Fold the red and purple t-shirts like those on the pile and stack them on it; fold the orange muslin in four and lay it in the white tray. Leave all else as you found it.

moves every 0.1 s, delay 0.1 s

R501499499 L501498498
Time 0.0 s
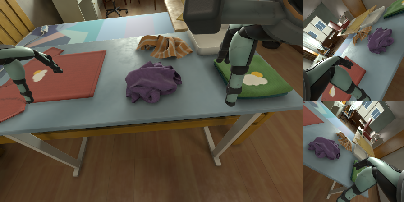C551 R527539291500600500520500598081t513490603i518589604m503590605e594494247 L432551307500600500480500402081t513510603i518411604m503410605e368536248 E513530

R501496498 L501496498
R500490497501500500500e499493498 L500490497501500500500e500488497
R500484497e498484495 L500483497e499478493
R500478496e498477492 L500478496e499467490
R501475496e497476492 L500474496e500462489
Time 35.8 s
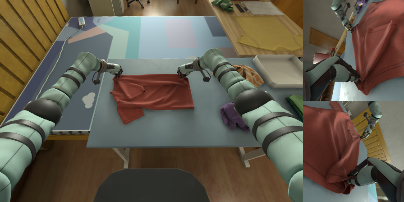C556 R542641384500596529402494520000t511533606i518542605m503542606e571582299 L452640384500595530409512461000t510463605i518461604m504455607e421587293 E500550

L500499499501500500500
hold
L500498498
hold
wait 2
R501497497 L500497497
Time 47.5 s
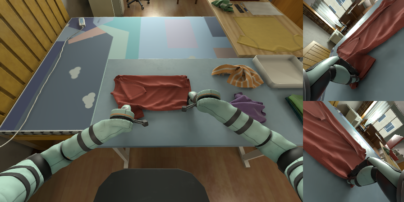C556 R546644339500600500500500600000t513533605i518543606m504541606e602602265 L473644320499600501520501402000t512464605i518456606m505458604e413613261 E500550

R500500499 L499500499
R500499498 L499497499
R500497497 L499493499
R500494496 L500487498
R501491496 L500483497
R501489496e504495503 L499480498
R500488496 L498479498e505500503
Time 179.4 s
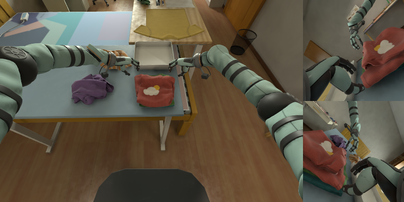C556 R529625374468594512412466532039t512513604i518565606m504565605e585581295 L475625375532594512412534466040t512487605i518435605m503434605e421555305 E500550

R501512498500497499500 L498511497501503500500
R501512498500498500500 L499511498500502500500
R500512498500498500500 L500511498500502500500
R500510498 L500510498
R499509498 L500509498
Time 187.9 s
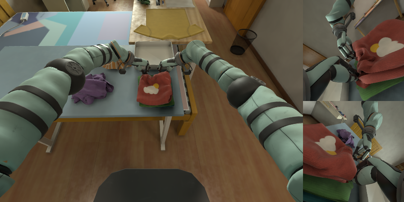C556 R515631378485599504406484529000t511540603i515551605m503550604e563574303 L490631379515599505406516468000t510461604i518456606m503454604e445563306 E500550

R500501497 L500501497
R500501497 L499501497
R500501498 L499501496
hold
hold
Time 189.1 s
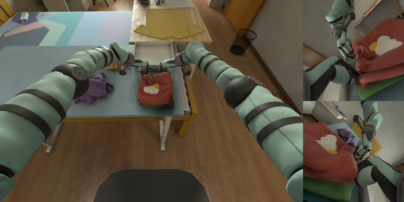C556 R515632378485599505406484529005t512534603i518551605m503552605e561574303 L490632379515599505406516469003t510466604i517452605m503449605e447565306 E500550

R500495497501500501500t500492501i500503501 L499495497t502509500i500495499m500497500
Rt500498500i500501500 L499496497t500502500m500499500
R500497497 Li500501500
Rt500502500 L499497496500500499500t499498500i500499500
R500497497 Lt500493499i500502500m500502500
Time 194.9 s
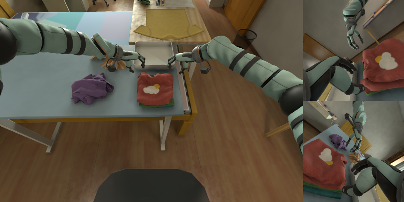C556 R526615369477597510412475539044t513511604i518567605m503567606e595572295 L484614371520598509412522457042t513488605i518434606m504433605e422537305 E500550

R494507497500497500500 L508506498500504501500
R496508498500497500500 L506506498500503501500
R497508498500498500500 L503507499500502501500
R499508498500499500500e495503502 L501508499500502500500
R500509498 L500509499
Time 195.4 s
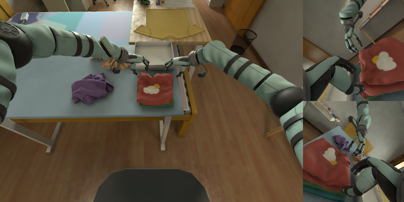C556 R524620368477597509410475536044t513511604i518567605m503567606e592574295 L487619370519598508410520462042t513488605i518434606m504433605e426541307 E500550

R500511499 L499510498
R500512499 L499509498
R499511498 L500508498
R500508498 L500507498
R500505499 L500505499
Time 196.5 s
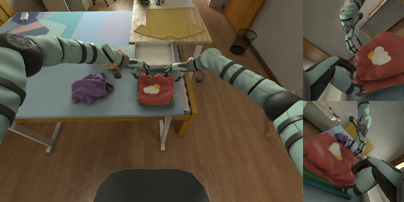C556 R524627368475596510410474535039t513513604i518565605m503565606e589579294 L487625370520598508410522463037t513485605i518436606m504435606e426548307 E500550

R498498500502500504500t500504500i500495500m500494500 L502499500502500496500t500495500i500506500m500506500
R498499499502500504500t500504500i500495500m500494500 L503498499502500496500t500496500i500506500m500505500
R497499499502500504500t500504500i500495500m500494500 L502498499502500496500t500496500i500506500m500506500
R497499499t500504500i500495500m500494500 L502498500502500496500t500496500i500506500m500506500
R497499500t500504500i500495500m500494500 L502499500501500497500t500496500i500506500m500506500
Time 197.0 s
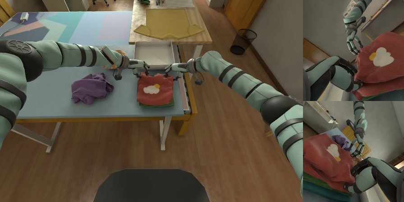C556 R523627369468594512412466534025t513519605i518558605m503556606e589582293 L488625371527596511411529464022t513478605i518445606m504443606e424552306 E500550

R497499500t500504500i500495500m500494500 L502500500t500496500i500506500m500506500
R497500500t500505500i500495500m500494500 L503500499t500495500i500506500m500506500
R497500500t500505500i500495500m500494500 L503499499t500495500i500506500m500506500
R497499500t500505500i500495500m500494499 L503499499t500495500i500507500m500506500
R497499499t500505500i500495500m500494499 Lt500495500i500507500m500506500
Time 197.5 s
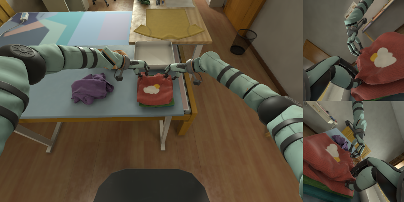C556 R521628370468594513412466534011t513525605i518551605m503547606e587582294 L490626372528595512412531464007t513472605i518453606m504452606e425553306 E500550

Rt500505500i500495500m500494500 L500498499t500495499i500507498m500506499
Rt500506500i500494500m500495500 Lt500494499i500506498m500506499
Rt500507500i500494500m500494500 L500498499t500493499m500506499
Rt500508499i500493499 Lt500492497i499505498m500502498
Rt500505499i500492498 Lt501480492i498513495m500506496
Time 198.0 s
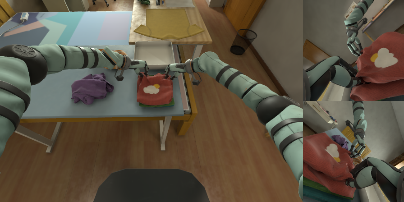C556 R521628370468594513412466534003t513528606i518546606m503542607e587582294 L491626372528595512412531464000t513470605i519457606m503458606e426553306 E500550

Rt501516495i499489496m501493496 Lt503470485i497520490m501510493
R499498499t503528489i497483493m502489494 Lt503468484i496521489m501511494
Rt504536482i496479489m502486492
Rt504536482i496479489
Rm503489493 Li497521489
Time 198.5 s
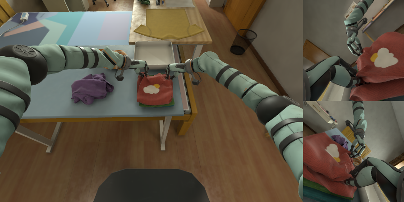C556 R520628370468594513412466534000t513530606i519542606m502539606e587582294 L491626372528595512412531464000t513469605i518457606m504458606e426553306 E500550

Lt504469484
hold
R500496498501500500500i497479489 L499496498501500500500
R500493498502500500500 L499493498503500500500
R499489499504500499500 L499490498504500501500
R498486499506500499500 L499488498505500501500
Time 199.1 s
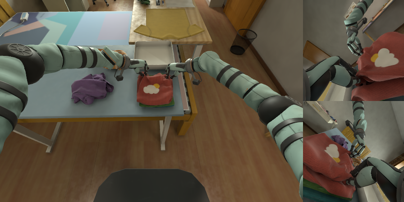C556 R520626370469594516412466533000t513530606i518542606m503539606e588582293 L490624372528595515412531465000t513469605i518457606m505458606e424551306 E500550

R498485499507500499500 L498487499507499501500
R499486500508500499500 L498487499508500501500
R499487501509500498500 L498488499509500502500
R498488501510500498500 L498490500510500502500
R498489503511500498500e503497499 L498491502512500502500
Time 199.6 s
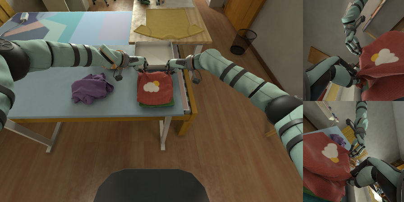C556 R520619371472591530411463528000t513530606i518542606m503539606e592580292 L489618373525592530411534469000t513469605i518457606m505458606e418548304 E500550

R499491505513501498500 L498493503513500501500
R499494504513501498500 L498495502513499501500
R499498501512501498500 L498498501512499501500
R499504499509501498500 L498505499509500501500
R499510497506500498500 L499511497506500500500
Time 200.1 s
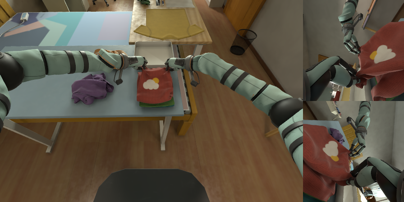C556 R520618374476583550410462521000t513530606i518542606m503539606e594582290 L488617375522584549410537476000t513469605i518457606m505458606e412556302 E500550

R499513496503500499500 L499514497504500500500
R500513496 L499514496502500500500
R500511495 L500511495
R500509495499500500500 L500508495499500500500
R500506495 L500506495
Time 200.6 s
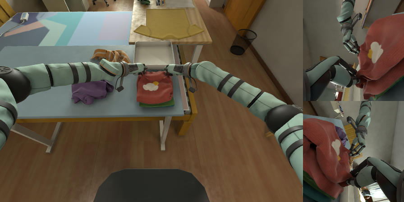C556 R519625372477583551410462520000t513530606i518542606m503539606e593586288 L488625373522583552410538477000t513469605i518457606m505458606e411564300 E500550

R500503495499500500500 L500504496499500500500
hold
R499499498
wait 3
Rt504531485i498481491m502491494 Lt503472487i498518491m499509495
R500498499t502516493i499497498m501503498 Lt501487494i499504498m499500498
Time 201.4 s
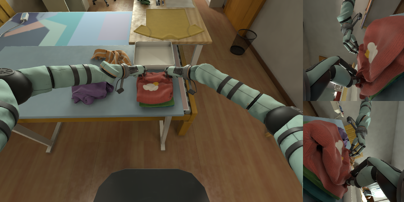C556 R519627371477583550410462521000t513530606i518542606m503539606e593587288 L488626373522583551410538477000t513469605i518457606m505458606e411565300 E500550

Rt500498498i500509500m501513500 Lt500504499i500491500m500490499
Rt500490499i500513500m501514500 Lt501511500i500486500m501486500
Rt500488500i500516500m501513500 Lt501513500i500485499m501486500
Rt500489500i500511499m501511499 Li500490499
Rt500496500i500504499m500506499 Lt500504500i500496500m500496500
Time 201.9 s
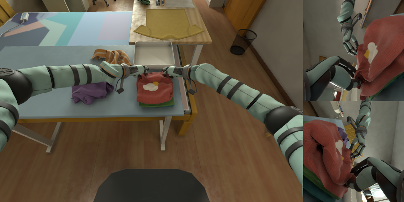C556 R519627372477583550410462521020t512523604i518557606m504554605e593587288 L488626373522583551410538477021t513478604i518444605m503444605e411565300 E500550

Rm500502500 Lm500499500
Rt500501500i500498500 Lt500499500i500501500
R500497498 L499497499i500501500
R501497498t500502500i500501500
R501497499t501506499i500499499m500499499 L499497498
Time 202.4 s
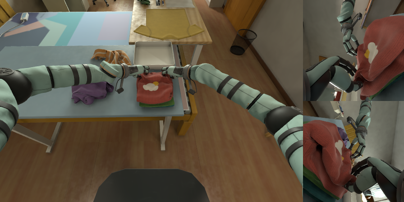C556 R520627371477583550410462521024t512521604i518558605m504558605e593586288 L488626373522583551410538477025t513479604i518442605m503442605e411564300 E500550

R500497499t501510498i500496499m500498499 L499497498
R500497499t501508498 L499497499
hold
R500497498t500500501i500499500 L500497499
R500497498t500498501i500501501
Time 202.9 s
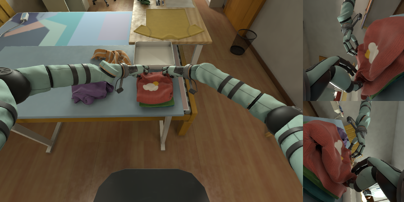C556 R520626371477583550410462521013t514529603i518554604m504556604e594586288 L488625372522583551410538477025t513479604i518442605m503442605e411564300 E500550

Rt499497501m500500501
Rm500499501
hold
Rt500498501
R500496499499500500500i500501500 L499496499499500500500
R501493499498501500500 L498493498498499499500
R502488498497501500500 L497489497497499499500
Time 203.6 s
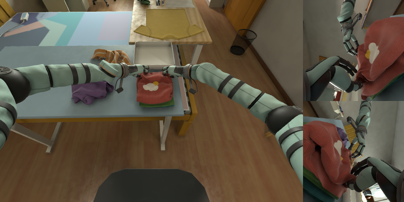C556 R520625372477584550410462521018t513525604i518556605m504555605e594585288 L487624372522584550410538477025t513479604i518442605m503442605e410562300 E500550

R503483497495501500500 L496485497495499499500
R504480496494502501500 L494481496494498499500
R507480494493503502500 L492480494493497499500
R508480493492504502500t500496500i500501500m500503500 L491481493492496498500
R509482492491504503500 L490483491491496497500
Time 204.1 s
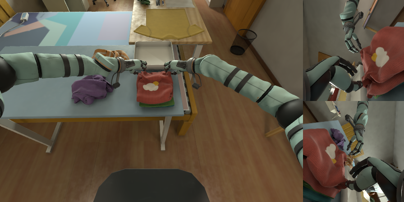C556 R523617370477588541412463529018t513525604i518556605m504555605e599577289 L484616370522588542412537469025t513479604i518442605m503442605e408550300 E500550

R510483490491505504500e512484499 L488484489491495497500
R511484488491505503500 L486485488491495496500
R512485486492505503500 L485486486491495496500
R514487485492505504500 L484487484491495497500
R514489485492504504500 L485489483492496497500
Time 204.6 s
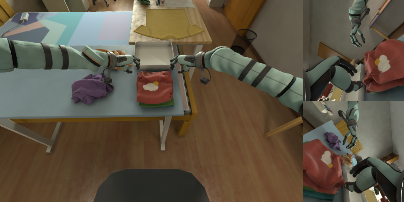C556 R529609364475592529417464543024t513521605i518557605m504558605e608569286 L477609364525592529419536454025t513479604i518442605m503442605e401539296 E500550

R513491485492504503500 L486491484493496497500
R511494487493503502500 L488493486494497497500
R509496490496502501500 L490496489495498498500
R505497493498501501500 L494498493497499499500
L498498497
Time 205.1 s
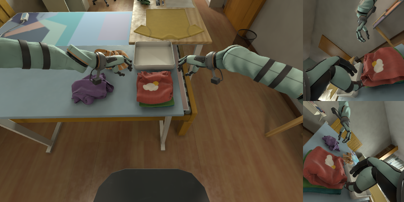C556 R535606357472594520422466552024t513521605i518557605m504558605e614565282 L471606357528594521424535446025t513479604i518442605m503442605e396534292 E500550

R500499499499500500500
hold
hold
Lt503498501i500497500m500500501
Lt523487498i501481500m500491502
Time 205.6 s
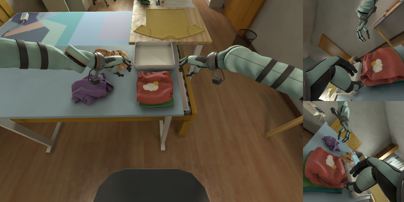C556 R535606357472594519422466553024t513521605i518557605m504558605e614565282 L470606356528594520424534446025t513479604i518442605m503442605e396534292 E500550

Lt539471488i503458493m500464502
Lt540456474i504450483m500448494
Lt520449463i504459480m500442479
Lt497457466i502475482
Lt488473479
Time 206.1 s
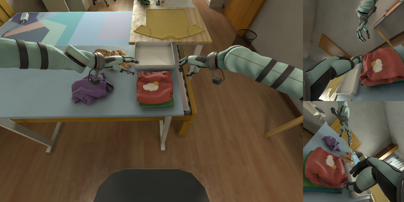C556 R535606357472594519422466553024t513521605i518557605m504558605e613565282 L470606356528594520424534446030t558425571i522385588m503379593e396534292 E500550

Li500494494m500492493
hold
Rt504501500i500504501 Lt497499500
Rt523511498i501520500m500511503 Li500499499
Rt539528488i503540493m499535502 Lt499500500i501500500
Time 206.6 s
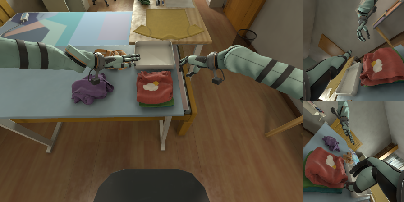C556 R535606357472594519422466553026t519523605i518563606m504560606e614565282 L470606356528594520424534446025t547413563i522379581m503371586e396534292 E500550

Rt540544474i504552481m500559489
Rt520552464i503542479m500556480 Li500501500
Rt499544466i502524484m500539477
Ri501508493
Rt490511492i501506494m500506494
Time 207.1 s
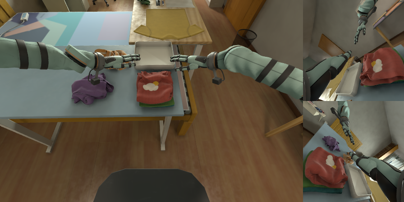C556 R535606357472594519422466553026t554583565i522617585m503627587e614565282 L470606356528594520424534446025t547413562i522380581m503371586e396534292 E500550

Rt493504499m500502498
R499500498 L501500500
R498502496501499501500i500501499 L502502501500501499500
R496506494501497502500t499501499 L504506502500502499500
R493509492501495502500 L507509504501503499500
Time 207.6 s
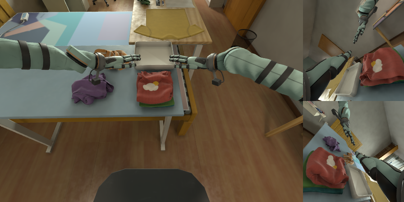C556 R535608356470594519421465551025t547587563i523621581m503629585e613567282 L471608357529594520423535447025t547413562i522380581m503371586e397536293 E500550

R491512490501494502500 L509512506502503498500
R490515488501494503500 L510515508502504497500
R490516487501493503500 L510516508502505497500
R490516487502492503500 L511516508502505497500
R489516487502492503500 L512516508502504497500
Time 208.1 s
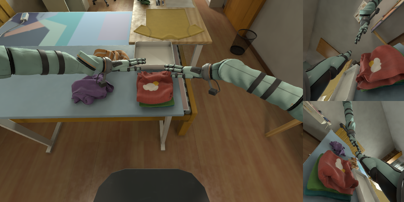C556 R529616350463591517418460540025t547587562i523621581m503629585e611577279 L477616362535592519421540454025t547413562i522380581m503371586e401548297 E500550

R489516487501493503500 L511516508502504497500
R490516487501493503500 L511516508502505497500
R489517487502493503500 L511516508502505496500
R490516488502493503500 L510516507502504497500
R491514489501494502500 L509514507502503498500
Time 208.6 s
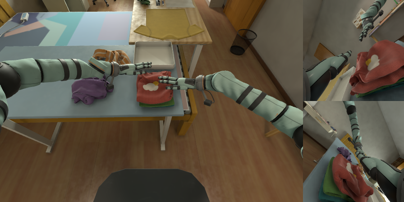C556 R523626343456589514415454527025t547587562i523621581m503629585e607588276 L483626367542589518419546463025t547413562i522380581m503371586e410560300 E500550

R492510491500495502500 L508510505502503498500
R495507493500496502500 L505507503
R496504495 L503503502501501499500
hold
hold
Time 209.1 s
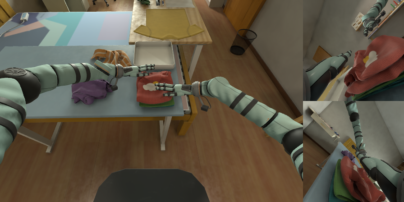C556 R521630340453587512415452522025t547587562i523621581m503629585e604592275 L486630369545587518419549467025t547413562i522380581m503371586e416566301 E500550

hold
R500500499 L499500499
R500502499 L499502499
R500504499 L500504498
R500505499 L500506498
R499507499 L500507499
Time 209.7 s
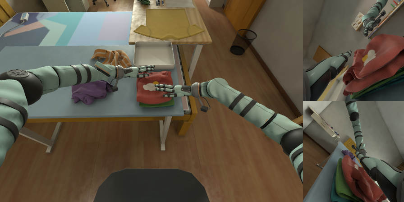C556 R521633340453587512415452522025t547587562i523621581m503629585e603594274 L486633369545587518419549466025t547413562i522380581m503371586e416568301 E500550

R500509499 L500508499
R500510499 L500509498
R500510499 L500509498
R500509499 L499508499
R500509499 L499508499
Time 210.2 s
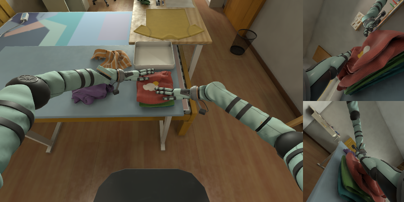C556 R521639340453587512415452522025t547587562i523621581m503629585e600597273 L486638369545587518419549466025t547413562i522380581m503371586e419572300 E500550

R499509499 L500509498
R499509499 L500508498
R500508499 L500507499
R500507499e496502502 L500506499
R500505499 L500504499
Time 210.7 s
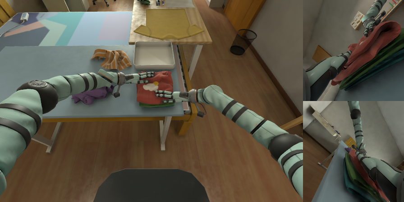C556 R521644341453587512415451522025t547587562i523621581m503629585e598599272 L486643369545587518419549466025t547413562i522380581m503371586e423576300 E500550

R500503499 L500502499
hold
L499499498
hold
hold
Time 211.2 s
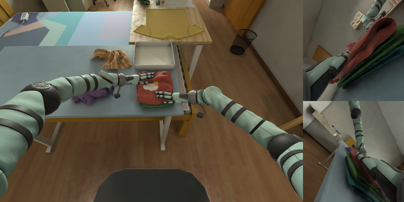C556 R521645341453588512415452522025t547587562i523621581m503629585e598600272 L486644369545587519419549466025t547413562i522380581m503371586e423577300 E500550

hold
L500498499
hold
R499500499501500501500 L500500499501500499500
R499501499501500502500 L500501499501500498500
R499502499501500502500 L501501499501500498500
R498502500501500502500 L501502498501500498500
R498502500501500502500 L501502498501500498500
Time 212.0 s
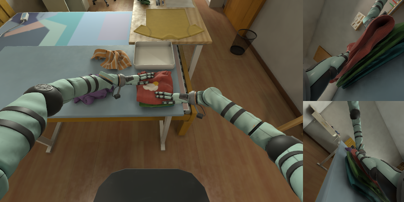C556 R520646341451586513417449521025t547587562i522621581m503629585e596602271 L486645370547586520420551467025t547413562i522380581m503371586e425579299 E500550

R499502499500500502500 L500502499501500498500
R499502499500500502500 L500502499501500498500
R499502499501500502500 L501502499501500498500m501500500
hold
hold
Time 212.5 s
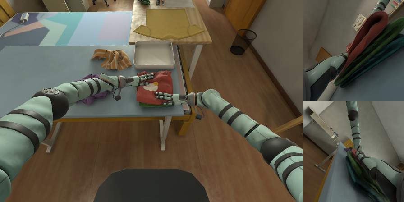C556 R520648341447584513419446521025t547587562i522621581m503629585e594604271 L487647370550584521422555468025t547413562i522380581m504371586e428582298 E500550

Ri500499500 Lm500501500
hold
hold
Rm501500501 Lm500500499
Ri500500501 Li500500501
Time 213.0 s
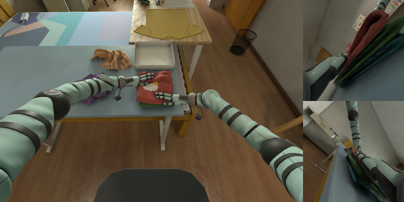C556 R520648341447584513419446521025t547587562i522620581m503629585e594604271 L487647370550584521423555468025t547413562i522380581m504372586e428582298 E500550

L500499498m500499500
R501495499m501500500 L499496498m500500501
R503490499m500501499 L497491498m500500501
R506485500500500499500m500501498 L494485497500500501500
R507480501 L492480496499500501500
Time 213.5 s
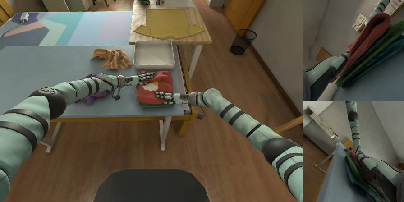C556 R521645341448584513418446521025t547587562i522620582m504630585e596602270 L486644369550584521422554468025t547413562i522380582m504371586e423579298 E500550

R508477502499500498500i500500499 L491478494499500501500
R509478503499500498500m499501498 L491478492499500502500
R508482506m499501498 L490482489i500500499
R507486509500501499500m500501499 L491486487500502500500
R507489513500502499500m500502497 L491489481500503500500
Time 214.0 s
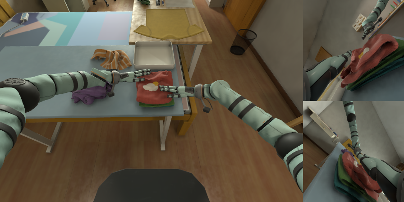C556 R526635344450586513417449522024t547587562i522620581m504627588e602596273 L481635365548586520421552468025t547413562i522380582m504371586e410570298 E500550

R507490518500502500500i500500501 L491491475500504500500
R505492521500502500500 L493493472499504500500
R503494523500503500500i500500501e489494516 L495494472499504500500
R500497522501503500500m500502497e486495517 L497497474500503499500
R498499521501502500500 L501500477500503499500
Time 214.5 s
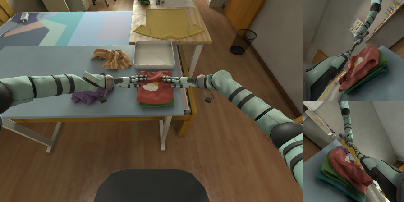C556 R528632356451586515418448525024t547587562i522620582m504627588e597593280 L478632351549586517419552472025t547413562i522380581m504371586e398567292 E500550

R494501521501502501500 L505502479500503499500
R489503520i500500499m500502497 L508503480500503499500
R487505518500502500500 L509505482500503499500
R486505516500502500500 L510505485
R488504512501502500500 L509504488500501499500
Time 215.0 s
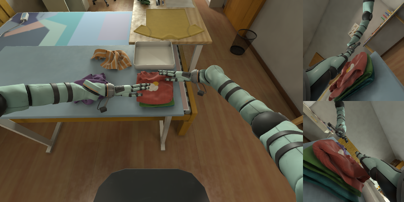C556 R522635367450585516420447527023t547587562i522620581m504627589e584593288 L482635341550585515418553476025t547413562i522380581m504371586e396570289 E500550

R491503508 L507503492500501499500
R495501504 L504501495
hold
hold
R500498498
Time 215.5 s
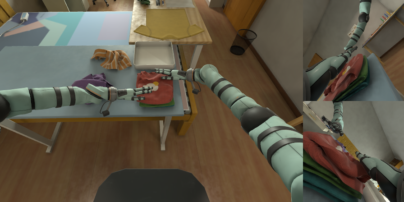C556 R520636370450585517420447528023t547587562i522620581m504627589e579592290 L484636339551585515419553477025t547413562i522380581m504371586e397571289 E500550

L500499499
R500499498 L501500499
R500501499 L501502499
R500503499 L500504499
R500505498 L500505499
